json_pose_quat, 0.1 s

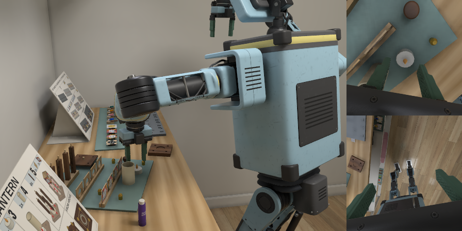R 417 -113 491, 0 0 -100, 0 -100 0, 110. L 268 449 64, 0 0 -100, -15 -99 0, 50. Base. Camera -634 963 578, 76 -57 -31, -60 -80 1
{"right": {"position": [0.417, -0.113, 0.491], "rotation": [0.000, -1.000, 0.001, -0.001], "gripper": 0.110}, "left": {"position": [0.268, 0.449, 0.064], "rotation": [0.002, -0.997, 0.076, -0.002], "gripper": 0.050}, "base": [0.000, 0.000, 0.000]}

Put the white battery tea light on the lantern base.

{"left": {"position": [0.268, 0.448, 0.062], "rotation": [0.002, -0.997, 0.075, -0.002]}}
